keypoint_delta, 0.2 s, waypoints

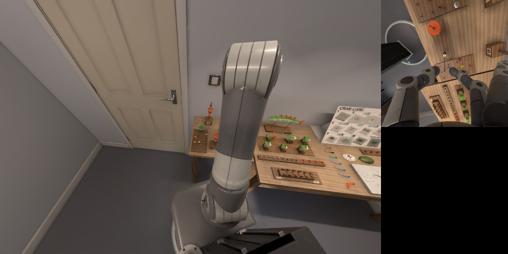R 287 659 515, 0 100 0, 45 0 89, 21, tips 0 -23 176, 30 121 160, 0 21 178, -30 124 157. Camera 871, 0 77 64, 100 0 0

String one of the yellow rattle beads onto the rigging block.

R500490500498500496502500504t500500499i500503497m500501500r500500500
